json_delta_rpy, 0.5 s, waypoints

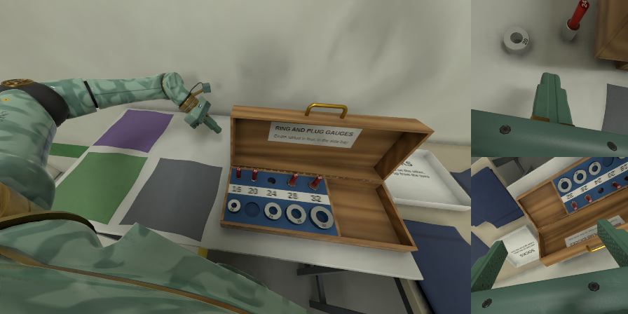R 296 -199 500, 12 1 -99, 0 100 1, 110. L 536 267 78, 15 -65 -75, -97 -23 0, 0. Base. Head 23 52. Camera 146 29 483, 57 24 -78, 39 -92 0

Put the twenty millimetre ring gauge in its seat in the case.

{"right": {"position": {"x": -0.6, "y": 0.2, "z": 0.2}, "rotation": {"roll": -0.2, "pitch": 0.9, "yaw": 0.0}}, "left": {"position": {"x": 11.5, "y": -4.3, "z": -0.4}, "rotation": {"roll": 5.7, "pitch": 1.6, "yaw": 0.0}, "grip": 0.19}, "base": {"forward": -0.1, "left": 0.1, "turn_left": 0.0}, "head": {"pan": -0.1, "tilt": 0.1}}
